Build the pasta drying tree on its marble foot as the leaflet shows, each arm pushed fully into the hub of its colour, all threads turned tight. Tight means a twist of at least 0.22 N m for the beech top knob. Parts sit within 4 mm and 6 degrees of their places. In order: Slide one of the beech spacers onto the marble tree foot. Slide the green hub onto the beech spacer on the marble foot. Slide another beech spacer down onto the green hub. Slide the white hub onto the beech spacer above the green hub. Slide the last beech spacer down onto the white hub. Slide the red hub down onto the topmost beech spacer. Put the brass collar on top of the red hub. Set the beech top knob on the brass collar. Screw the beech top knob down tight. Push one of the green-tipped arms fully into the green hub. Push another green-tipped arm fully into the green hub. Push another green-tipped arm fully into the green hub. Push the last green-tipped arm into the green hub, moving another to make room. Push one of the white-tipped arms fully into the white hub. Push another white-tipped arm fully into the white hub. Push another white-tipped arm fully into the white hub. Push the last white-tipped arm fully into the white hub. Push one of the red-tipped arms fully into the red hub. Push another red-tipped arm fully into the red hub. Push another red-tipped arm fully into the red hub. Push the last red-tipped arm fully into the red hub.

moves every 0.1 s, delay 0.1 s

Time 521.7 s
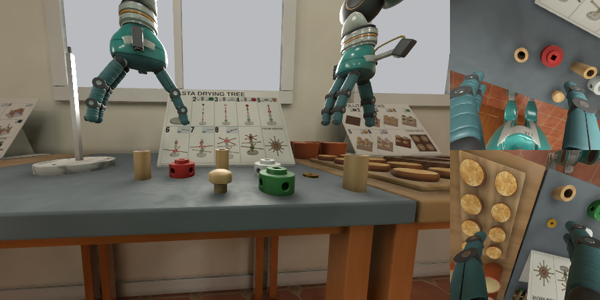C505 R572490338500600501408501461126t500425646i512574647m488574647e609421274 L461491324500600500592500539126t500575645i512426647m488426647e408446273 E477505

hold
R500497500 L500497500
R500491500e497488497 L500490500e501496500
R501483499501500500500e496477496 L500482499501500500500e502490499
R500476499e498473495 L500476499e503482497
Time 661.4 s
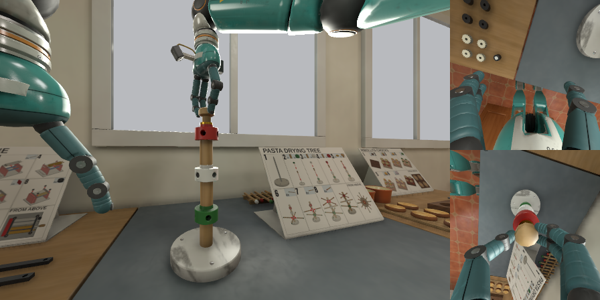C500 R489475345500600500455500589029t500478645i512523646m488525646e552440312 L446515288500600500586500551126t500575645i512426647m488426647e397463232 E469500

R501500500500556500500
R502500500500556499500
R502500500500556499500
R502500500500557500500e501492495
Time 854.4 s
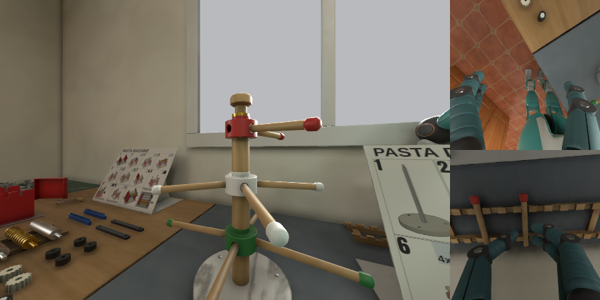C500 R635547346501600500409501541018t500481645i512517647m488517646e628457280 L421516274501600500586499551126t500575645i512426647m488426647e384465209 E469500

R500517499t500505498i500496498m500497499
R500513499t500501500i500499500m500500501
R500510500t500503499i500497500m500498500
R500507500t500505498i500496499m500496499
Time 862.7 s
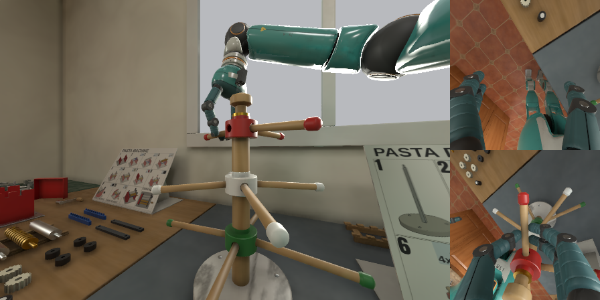C500 R498490334481597483578526557010t500486646i512513647m488513647e574457318 L421517273501600500586499551126t500575645i512426647m488426647e384465209 E469500

Rt500496500i500504500m500504500
R500500501t500494500i500505500m500507500
Rm500505500
hold
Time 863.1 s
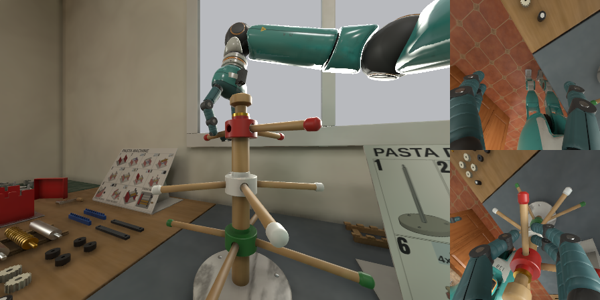C500 R498490335481597483578526557020t500481646i512518647m488518647e575457318 L421517273501600500586499551126t500575645i512426647m488426647e384465209 E469500

R500499500
R501495501
R501489502
R502483504
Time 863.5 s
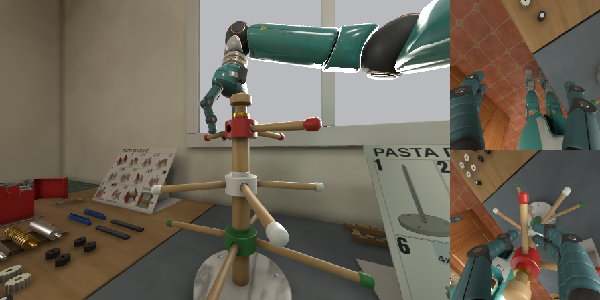C500 R498488335481597483578526557023t500479646i512520647m488520647e574456318 L421517273501600500586499551126t500575645i512426647m488426647e384465209 E469500

R505479506501500499500
R517473509506505497500
R531471511511511496500
R545481510513516496500
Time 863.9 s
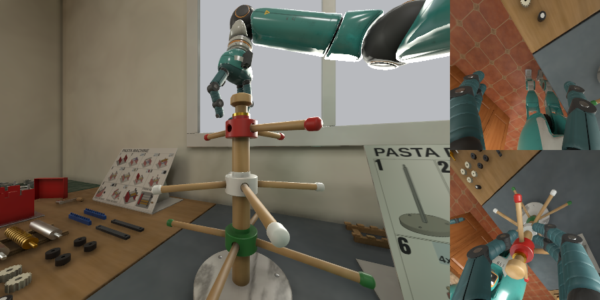C500 R504478338483598490582520554024t500479646i512520647m488520647e574452316 L421517273501600500586499551126t500575645i512426647m488426647e384465209 E469500

R554496508512519497500e550495482
R557506506510522499500e555498477
R556511504508524501500
R555514502506524502500
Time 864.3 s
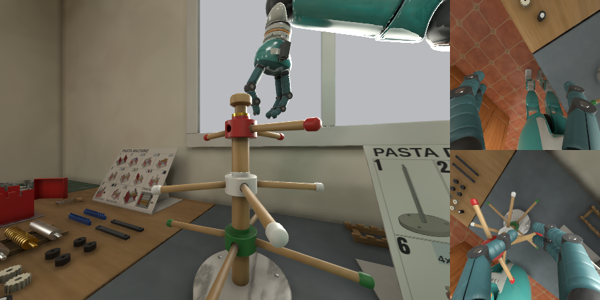C500 R527476342486598512595510529024t500479646i512520647m488520647e594449308 L421517273501600500586499551126t500575645i512426647m488426647e384465209 E469500

R555516501504525502500
R554517501503527503500
R554519501502528505500
R554520500500528506500
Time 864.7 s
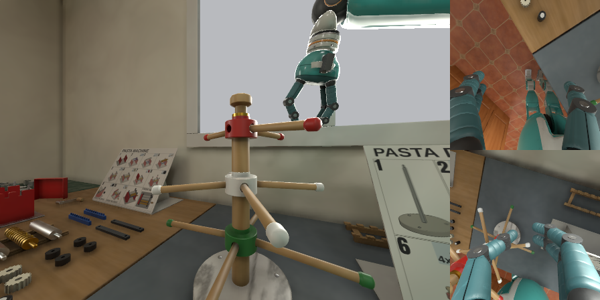C500 R551484343488597523598515490024t500479646i512520647m488520647e616452294 L421517273501600500586499551126t500575645i512426647m488426647e384465209 E469500

R553521499499529506500
R553522499498531506500
R553522499497532507500
R552523499497533507500e516503465
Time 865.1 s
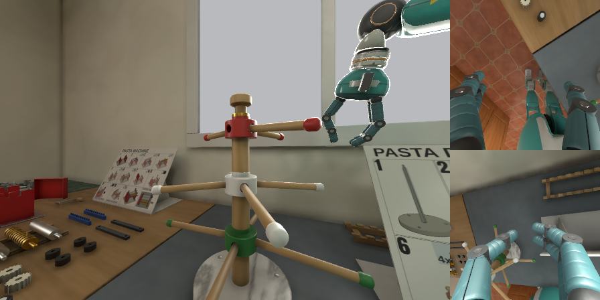C500 R575494342490596526581523447024t500479646i512520647m488520647e629453276 L421517273501600500586499551126t500575645i512426647m488426647e384465209 E469500

R552524498496535507500e512504470
R551524498495537508500
R552525498494538508500
R551525497494540508500
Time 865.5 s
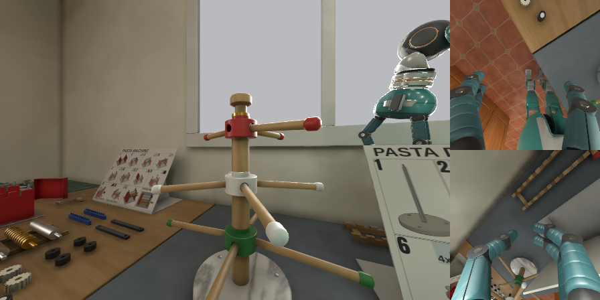C500 R599504341492597525538526411024t500479646i512520647m488520647e635454261 L421516273501600500586499551126t500575645i512426647m488426647e384465209 E469500

R551526497494541507500e503499488
R550526497493543507500e501500494
R548526497493544507500e499499499
R546527497492545505500e498499504
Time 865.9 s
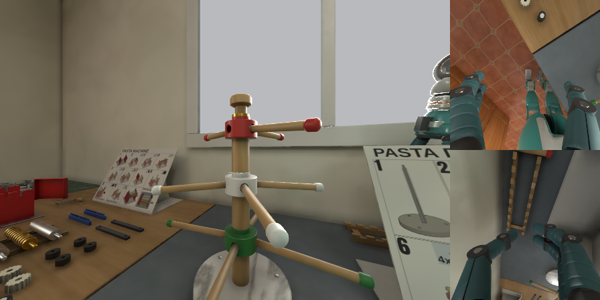C500 R621516340494598519473516405024t500479646i512520647m488520647e636453256 L421517274501600500586499551126t500575645i512426647m488426647e384464209 E469500

R544525497493546505500e498499508
R541525497493545504500e498499512
R539525497493545503500e497501516
R535524497493545502500e496502518
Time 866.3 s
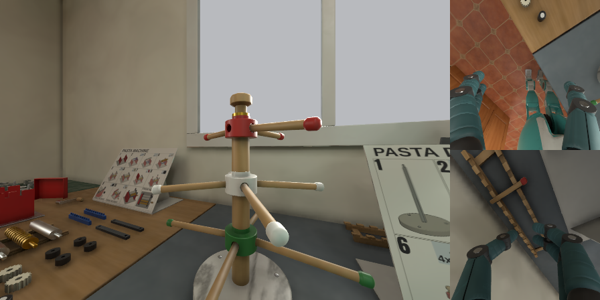C500 R640527338496599510417503444024t500479646i512520647m488520647e635453259 L421516273501600500586499551126t500575645i512426647m488426647e384465209 E469500

R532524497493546501500e495504520
R528522498494546500500e495505519
R524522497495544499500
R515517498497534499500
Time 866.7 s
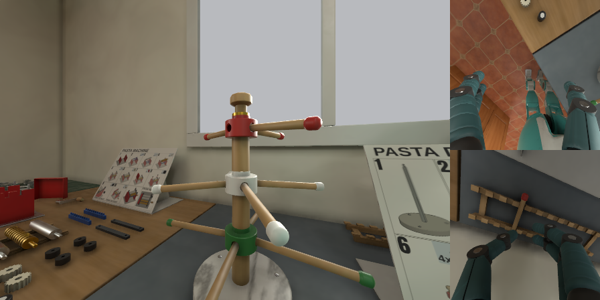C500 R654538337498600502401498511024t500479646i512520647m488520647e633454268 L421516273501600500586499551126t500575645i512426647m488426647e384465209 E469500

R507511499499523499500
R502506500500514499500
R501502500500506499500
R500501500500502500500
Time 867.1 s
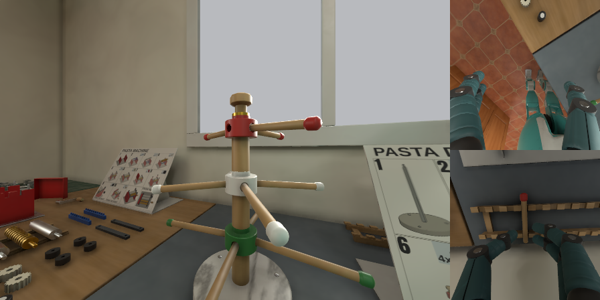C500 R657542336500600500409500541024t500479646i512520647m488520647e632455272 L421516273501600500586499551126t500575645i512426647m488426647e384465209 E469500

hold
R500500500
hold
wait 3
R500510500t500505500i500495500m500494500
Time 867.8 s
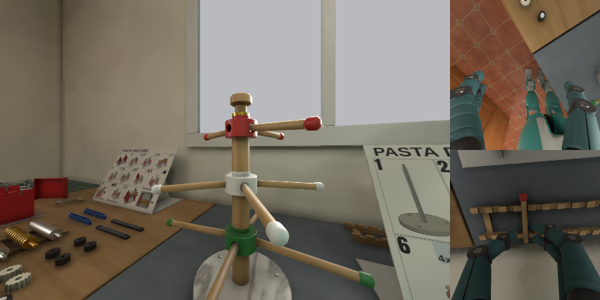C500 R657542336500600500409500542024t500479646i512520647m488520647e632455272 L421516273501600500586499551126t500575645i512426647m488426647e384465209 E469500

R500521499
R500524499t500502499i500499500m500498499
R500521500500499500500t500505498i500497499m500496498
R500517500t500501500i500498500m500499500
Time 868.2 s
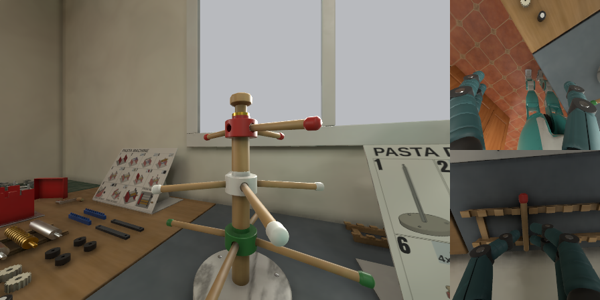C500 R657550336500600500409500542016t500483645i512516647m488515647e631457275 L421516273501600500586499551126t500575645i512426647m488426647e384465209 E469500

R500513499
R500509500
R500507500
hold
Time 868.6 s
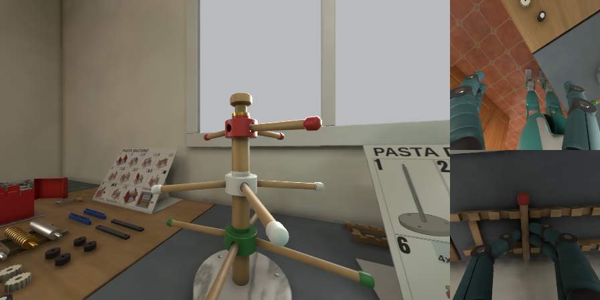C500 R657556336500600500409500541013t500484646i512514647m488514647e630459278 L421516273501600500586499551126t500575645i512426647m488426647e384465209 E469500

hold
hold
Rt500505500i500495500m500494500
hold
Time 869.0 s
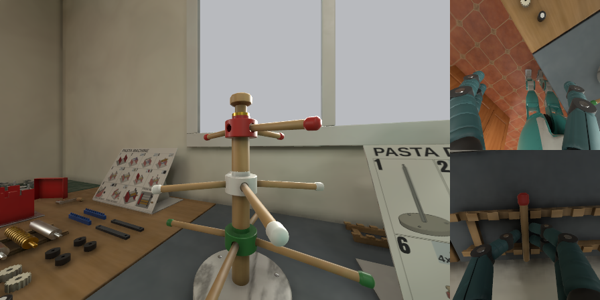C500 R657556336500600500409500541013t500484646i512514647m488514647e630459279 L421516273501600500586499551126t500575645i512426647m488426647e384465209 E469500

Rt500505500i500495500m500494500
Rt500503499i500498499m500497499
Rt500506497i500496498m500495497
Rt500508496i500494497m500494496
hold
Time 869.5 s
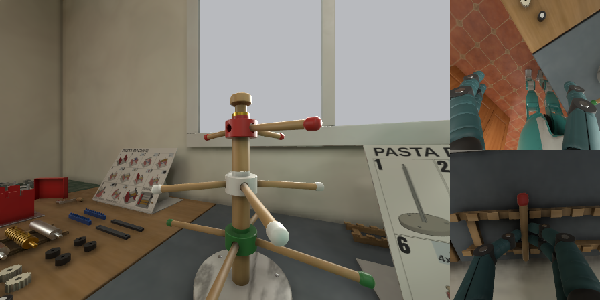C500 R657556336500600500409500541008t500486646i512512647m488512648e630459279 L421516273501600500586499551126t500575645i512426647m488426647e384465209 E469500

Rt500509496i500493497m500492497
hold
hold
R500495500
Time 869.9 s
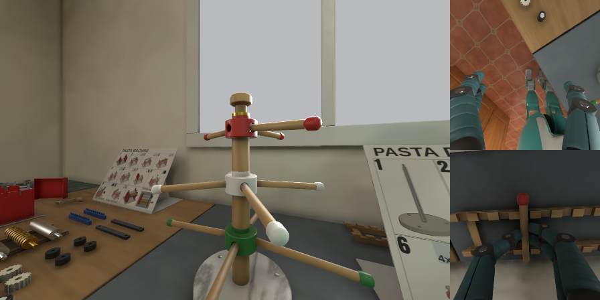C500 R657556336500600500409500541007t500487645i512512647m488512647e630459279 L421516273501600500586499551126t500575645i512426647m488426647e384465209 E469500

R500488500500499500500
R498478498500492500500
R496469496500483500500
R490458494500471501500e509491474
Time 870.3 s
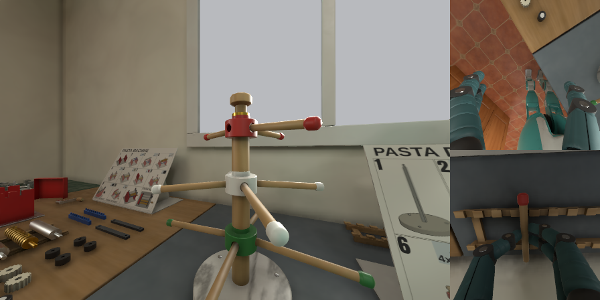C500 R657551336500600500407500536007t500487645i512512647m488512647e631457275 L421516273501600500586500551126t500575645i512426647m488426647e384465209 E469500

R484449493499460503500e509492471
R478447493500456504500
R474449494500456505500
R469452494500456505500
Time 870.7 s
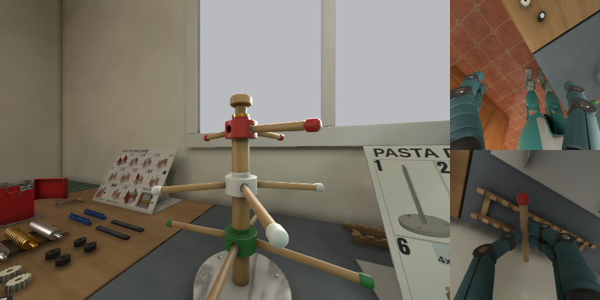C500 R650531333497600500402497483007t500487645i512512647m488511647e634453263 L421517274501600500586499551126t500575645i512426647m488426647e384465209 E469500

R466454494501457506500
R463456494502458506500e502502492
R461457494503458506500e502504496
R459460494504458506500e501503499
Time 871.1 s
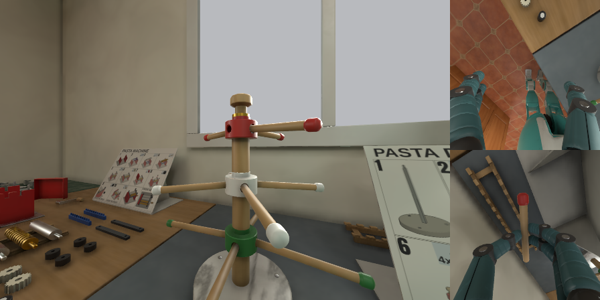C500 R638512330491600498427492432007t500487645i512512647m488511647e635452257 L421517274501600500586500551126t500575645i512426647m488426647e384465209 E469500

R457462494504458507500e501502502
R455465494505459507500e500503506
R453467493506459506500e499503508
R452470492507460506500e498504511
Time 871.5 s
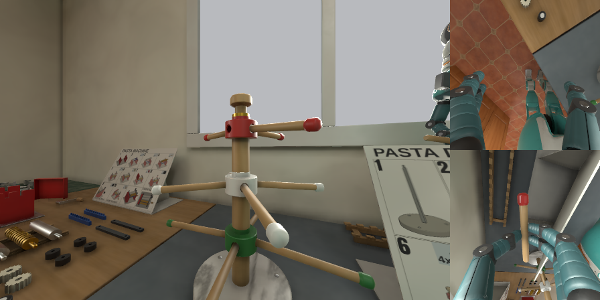C500 R616492327484599497492496400007t500487645i512512647m488511647e635453257 L421516273501600500586499551126t500575645i512426647m488426647e384465209 E469500

R450471492508460506500e498503513
R449474492509461505500e497502516
R449476491510461505500e495501519
R447478490511461505500
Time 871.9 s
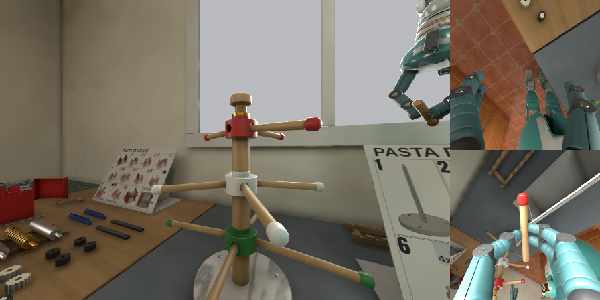C500 R594479323478598498551509414007t500487645i512512647m488511647e634454263 L421516274501600500586499551126t500575645i512426647m488426647e384465209 E469500

R446480490512462504500
R446483490512463503500
R446486489513463502500
R445488489514462502500
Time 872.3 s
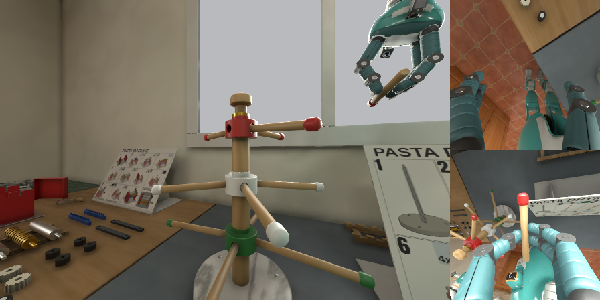C500 R570471319474597501589524460007t500487645i512512647m488511647e630453274 L421517274501600500586500551126t500575645i512426647m488426647e384465209 E469500

R444490488514462501500
R443493488515463500500
R443496488516463499500
R444499487516464498500e467489529
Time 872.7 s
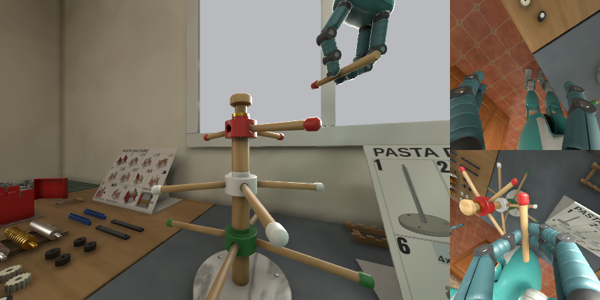C500 R545466314472596508594526521007t500487645i512512647m488511647e620450287 L421516273501600500586500551126t500575645i512426647m488426647e384465209 E469500

R444501487516464497500
R444504487517463496500
R444507487518463495500
R445512487519463493500
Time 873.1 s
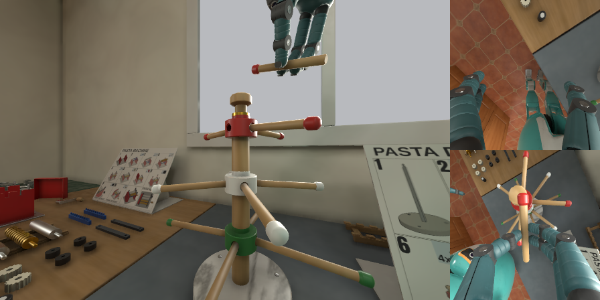C500 R520466309471594516567509573007t500487645i512512647m488511647e603445301 L421516273501600500586500551126t500575645i512426647m488426647e384465209 E469500

R445516487520462491500e446492521
R448520488521462490500e445496517
R454524490522462488500e447501514
R464531495522462486500e457505510
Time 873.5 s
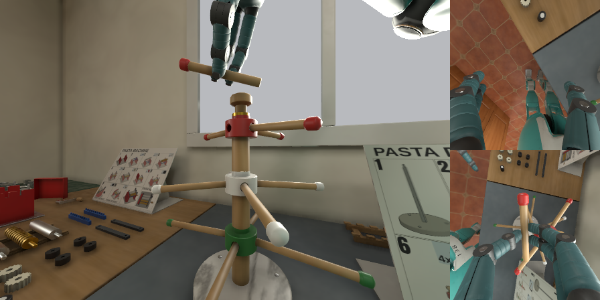C500 R496473304472592528515476596007t500487645i512512647m488512647e579442311 L421516273501600500586500551126t500575645i512426647m488426647e384465209 E469500

R476534500520463485500
R492527505515471489500
R504521507510481493500
R507512506506490496500
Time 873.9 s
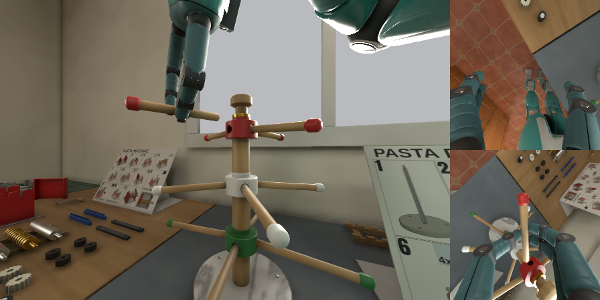C500 R485486304473588540460452578007t500487645i512512647m488512647e566446315 L421517274501600500586499551126t500575645i512426647m488426647e385465209 E469500

R505506503502495498500
hold
R500500500500500500500
hold
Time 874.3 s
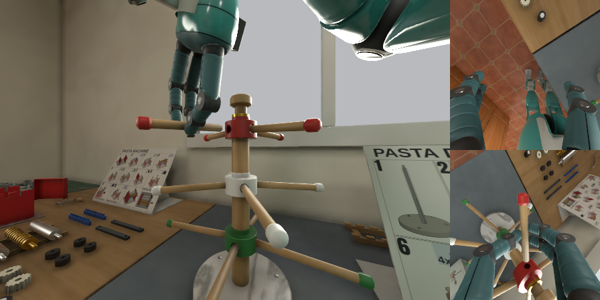C500 R487490305472587542450450571007t500487645i512512647m488512647e568448316 L421517274501600500586499551126t500575645i512426647m488426647e384465209 E469500

hold
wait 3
R504500503500499501500
R508500506499498502500
R509501506499498501500
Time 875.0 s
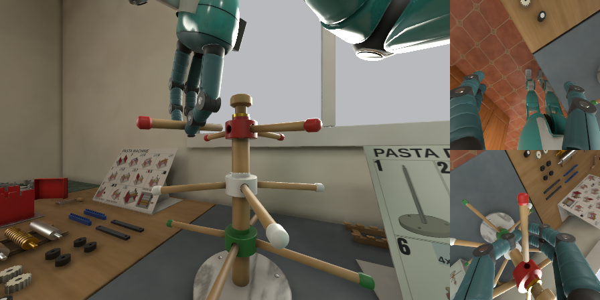C500 R487490306472586542450450570007t500487645i512512647m488512647e570449316 L421517273501600500586499551126t500575645i512426647m488426647e384465209 E469500

R507500505
R504500503
R503500502
hold
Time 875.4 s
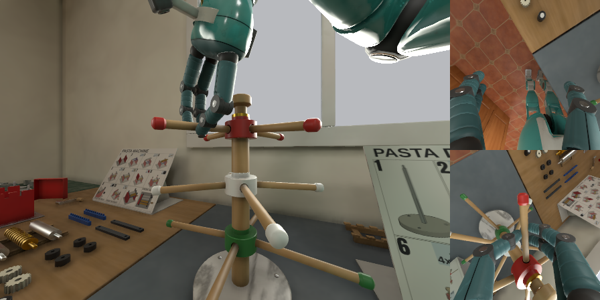C500 R490490308470586540449450570007t500487645i512512647m488512647e575450315 L421517273501600500586499551126t500575645i512426647m488426647e384465209 E469500

hold
hold
hold
R504500503501499499500
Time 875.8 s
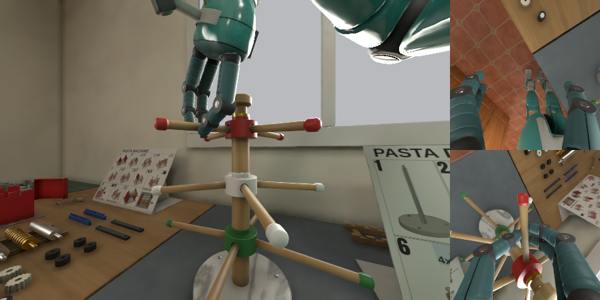C500 R491490308470586540449450570007t500487645i512512647m488512647e575450315 L421517273501600500586499551126t500575645i512426647m488426647e384465209 E469500

R508501506
R508501506501499499500
R506500504
R503500502500500499500
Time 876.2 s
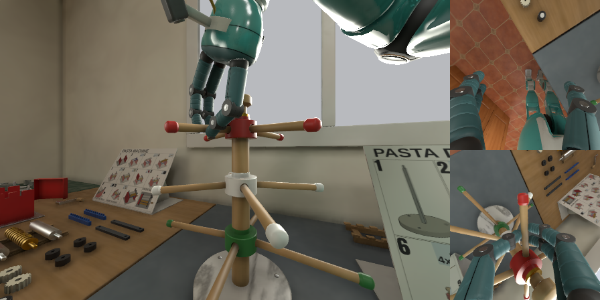C500 R494490310471586541447449568007t500487645i512512647m488511647e578450315 L421517274501600500586499551126t500575645i512426647m488426647e384465209 E469500

hold
hold
hold
R501500500t500504499i500496499m500496499
Rt500499500i500499500m500499500
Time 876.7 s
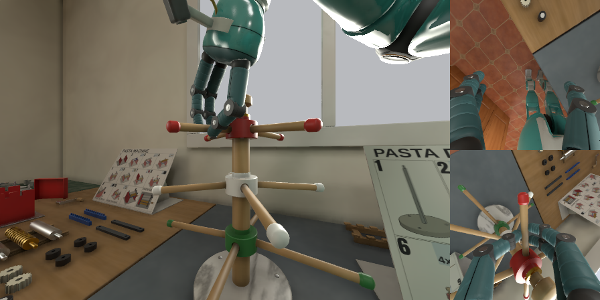C500 R494490310471587541447450568007t500487645i512512647m488512647e579450315 L421517274501600500586499551126t500575645i512426647m488426647e384465209 E469500

Rt500498500i500502500m500501500
Rt500498500i500503500m500503500
Rt500497500i500504500m500504500
Rt500494500i500507500m500507500
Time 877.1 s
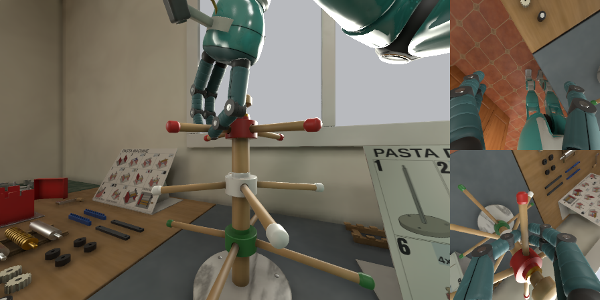C500 R494490310472587541447450569011t500485646i512514647m488513647e579450315 L421517273501600500586499551126t500575645i512426647m488426647e384465209 E469500

R499500500i500505500
hold
hold
R501495497t500493500i500507500m500507500
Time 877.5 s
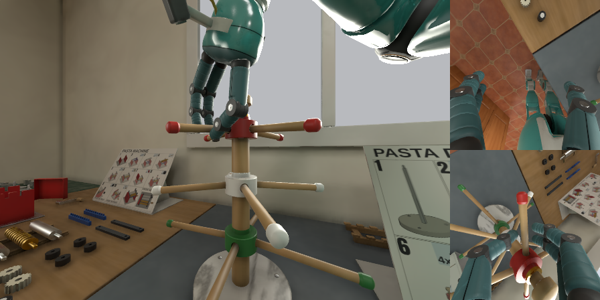C500 R494490310472587541447450569023t500479646i512519647m488520647e578450315 L421517274501600500586499551126t500575645i512426647m488426647e384465209 E469500

R503489494t500485500i500515500m500515500
R504484491t500483500i500517500m500517500
R505479487499500500500m500512499
R504470476493499499500e497482493
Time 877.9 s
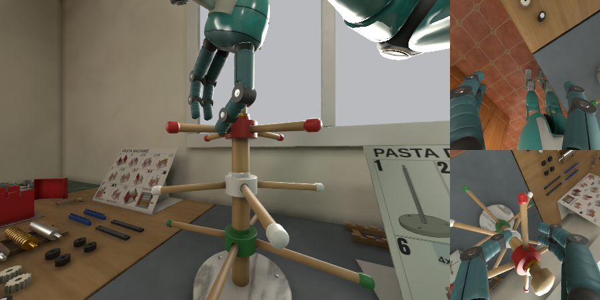C500 R495486308471586541447450568048t500467646i512531647m488532647e579448314 L421517273501600500586499551126t500575645i512426647m488426647e384465209 E469500

R503462465487498498500e492477491
R500461456488498498500
R497463451493499499500
R495466449502501500500
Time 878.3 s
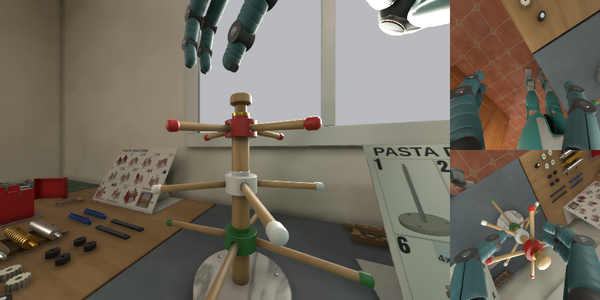C500 R496472296472591530445459573059t500461646i512537647m488537646e575439311 L421516273501600500586500551126t500575645i512426647m488426647e384465209 E469500

R495469451509502501500
R496474459511501501500e477462472
R497482471510501501500e490466471
R499491486e498480481
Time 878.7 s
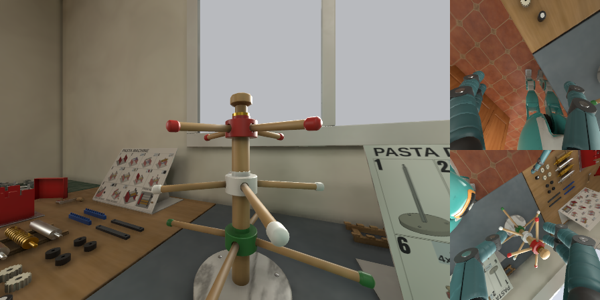C500 R494457273472588537446453570059t500461646i512537647m488538646e563423301 L421517273501600500586499551126t500575645i512426647m488426647e384465209 E469500

R500498497501500500500
hold
R500500501500500500500
hold
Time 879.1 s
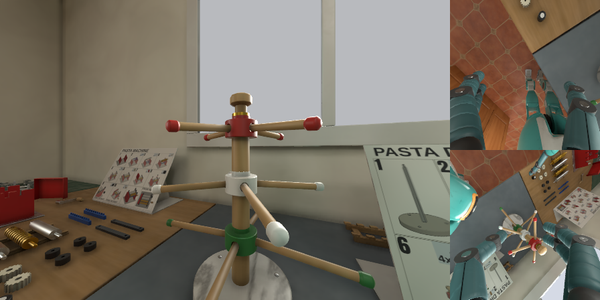C500 R494454269471586541447450568059t500461646i512537647m488538646e562418296 L421516273501600500586500551126t500575645i512426647m488426647e384465209 E469500

hold
hold
hold
hold
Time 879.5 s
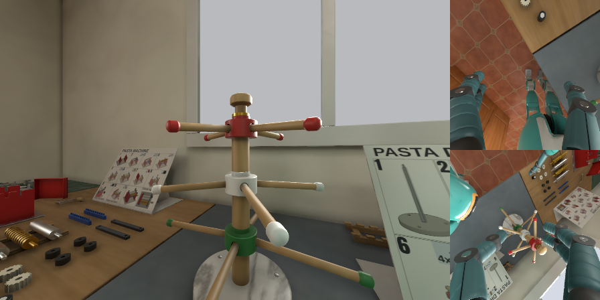C500 R494454269471586541447450568059t500461646i512537647m488538646e562418296 L421516273501600500586499551126t500575645i512426647m488426647e384465209 E469500

hold
hold
hold
hold
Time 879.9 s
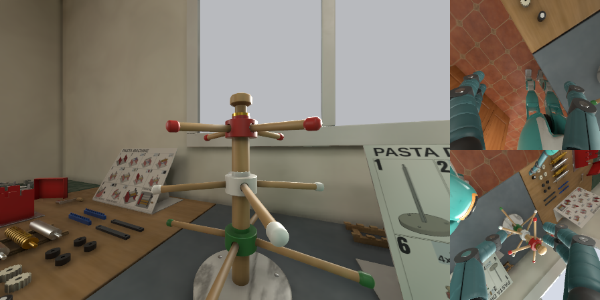C500 R494454269471586541447450568059t500461646i512537647m488538646e562418296 L421516273501600500586499551126t500575645i512426647m488426647e384465209 E469500

hold
hold
hold
hold
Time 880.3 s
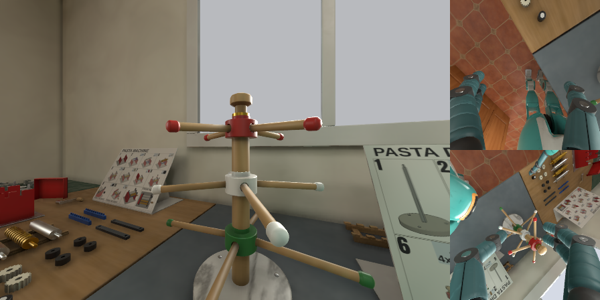C500 R494454269471586541447450568059t500461646i512537647m488538646e562418296 L421516273501600500586499551126t500575645i512426647m488426647e384465209 E469500

done
